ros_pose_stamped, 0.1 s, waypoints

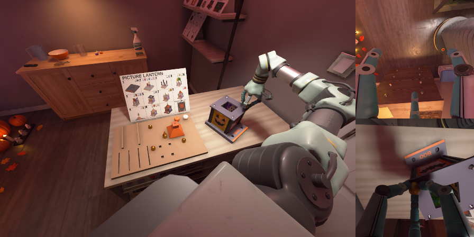R 262 -709 179, 1 0 -100, 79 62 0, 19, tips 0 -18 146, 15 9 146, -15 9 146. L 308 501 277, 0 0 -100, 0 -100 0, 142, tips 0 82 147, 71 -41 147, -71 -41 147. Base. Head -40 46. Camera 85 -53 646, 53 -45 -72, -65 -76 0
right_pose: {position: {x: 0.2623, y: -0.7090, z: 0.1788}, orientation: {x: 0.438, y: 0.899, z: 0.001, w: 0.003}}
right_gripper: {position: 0.0193}
right_thumb: {thumb_x: 0.0000, thumb_y: -0.0179, thumb_z: 0.1459}
right_index: {index_x: 0.0150, index_y: 0.0094, index_z: 0.1458}
right_middle: {middle_x: -0.0151, middle_y: 0.0085, middle_z: 0.1459}
left_pose: {position: {x: 0.3083, y: 0.5014, z: 0.2774}, orientation: {x: 1.000, y: 0.000, z: -0.001, w: 0.000}}
left_gripper: {position: 0.1421}
left_thumb: {thumb_x: 0.0000, thumb_y: 0.0820, thumb_z: 0.1466}
left_index: {index_x: 0.0711, index_y: -0.0411, index_z: 0.1465}
left_middle: {middle_x: -0.0711, middle_y: -0.0410, middle_z: 0.1465}
base: {forward: 0.0000, left: 0.0000, turn_left: 0.000}
head: {pan: -0.701, tilt: 0.800}

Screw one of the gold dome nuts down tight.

right_pose: {position: {x: 0.2618, y: -0.7086, z: 0.1781}, orientation: {x: 0.775, y: 0.632, z: -0.001, w: 0.002}}
right_gripper: {position: 0.0052}
right_thumb: {thumb_x: 0.0000, thumb_y: -0.0078, thumb_z: 0.1413}
right_index: {index_x: 0.0022, index_y: 0.0017, index_z: 0.1389}
right_middle: {middle_x: -0.0035, middle_y: 0.0005, middle_z: 0.1392}
left_pose: {position: {x: 0.3078, y: 0.5017, z: 0.2771}, orientation: {x: 1.000, y: 0.000, z: -0.001, w: 0.000}}
base: {forward: -0.0001, left: -0.0003, turn_left: 0.000}
head: {pan: -0.687, tilt: 0.800}
